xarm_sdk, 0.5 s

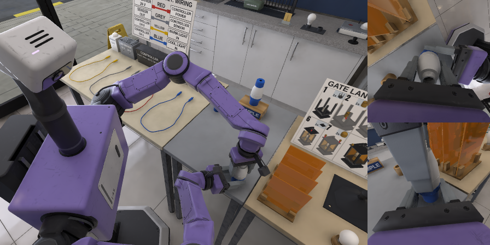R 551 61 30, 93 25 -26, 25 -97 0, 53. L 551 61 73, 0 0 -100, -98 -18 0, 53. Base. Camera 339 -349 769, 1 68 -73, 100 -2 0
right.set_servo_cartesian([550.9, 61.4, 30.0, -179.7, -75.0, 14.5])
right.set_gripper_position(479)
left.set_servo_cartesian([550.6, 61.0, 72.8, 179.9, -0.1, -79.9])
left.set_gripper_position(479)
base.move(0.0, 0.0, 0.0)

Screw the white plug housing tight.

right.set_servo_cartesian([551.0, 60.7, 29.6, -178.8, -75.1, 13.5])
right.set_gripper_position(389)
left.set_servo_cartesian([550.2, 61.4, 73.0, 180.0, -0.2, -146.6])
left.set_gripper_position(390)
